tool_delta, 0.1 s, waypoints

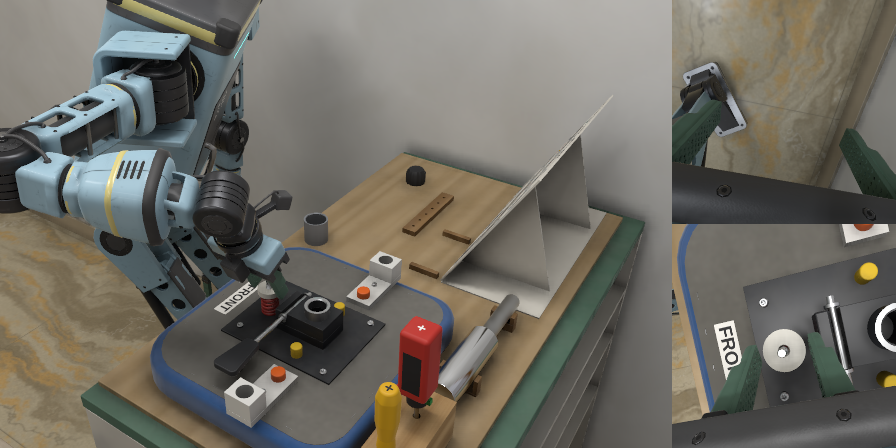R -110 680 884, 23 92 33, 82 0 -57, 44. L -351 1308 1697, -4 100 9, 56 -6 83, 110. Base. Camera 1648, 0 54 84, 100 0 0

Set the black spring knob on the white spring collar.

R519502491499499500500 L500500500499499500500 B501500500
